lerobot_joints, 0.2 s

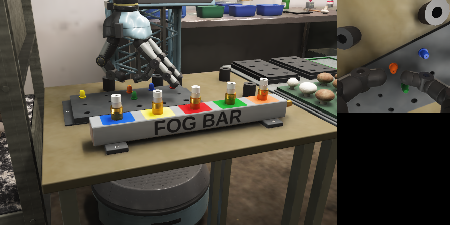R joints 32 41 17 118 -27 24 -57, 595 -181 48, 0 0 -100, 46 89 0, 20, tips 0 -23 158, 30 123 159, 0 20 160, -30 124 157. Torso joints 602. Camera 1384 -299 293, -89 25 -39, 27 96 0
{"j1.pos": 32.4, "j2.pos": 41.3, "j3.pos": 16.6, "j4.pos": 118.2, "j5.pos": -27.1, "j6.pos": 24.1, "j7.pos": -57.4, "grip.pos": 13, "thumb_x.pos": 0.0, "thumb_y.pos": -23.0, "thumb_z.pos": 158.1, "index_x.pos": 30.3, "index_y.pos": 122.8, "index_z.pos": 158.8, "middle_x.pos": 0.0, "middle_y.pos": 20.4, "middle_z.pos": 160.3, "ring_x.pos": -30.3, "ring_y.pos": 124.4, "ring_z.pos": 157.3, "t1.pos": 601.8}

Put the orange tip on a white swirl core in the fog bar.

{"j1.pos": 31.4, "j2.pos": 43.0, "j3.pos": 15.4, "j4.pos": 117.8, "j5.pos": -27.8, "j6.pos": 22.5, "j7.pos": -56.7, "grip.pos": 13, "thumb_x.pos": 0.0, "thumb_y.pos": -23.4, "thumb_z.pos": 158.1, "index_x.pos": 30.3, "index_y.pos": 125.1, "index_z.pos": 157.2, "middle_x.pos": 0.0, "middle_y.pos": 21.0, "middle_z.pos": 160.2, "ring_x.pos": -30.3, "ring_y.pos": 124.0, "ring_z.pos": 157.7, "t1.pos": 601.8}
